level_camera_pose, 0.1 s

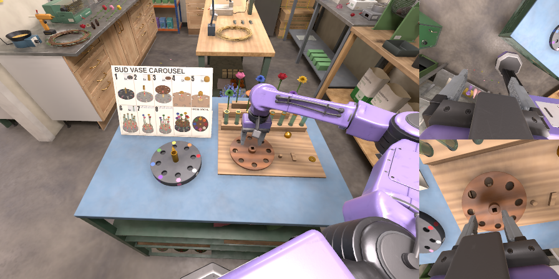R 162 546 457, -1 100 -1, 100 1 -4, 56. L -543 194 49, 0 100 0, 92 0 38, 94. Base. Head -23 50. Camera 637, 0 76 65, 100 0 0
R541637364499600499600501496056 L364548262500600500592500538094 B500500500 E500500

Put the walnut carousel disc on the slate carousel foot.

R543641365500600499600500495056 L364549262
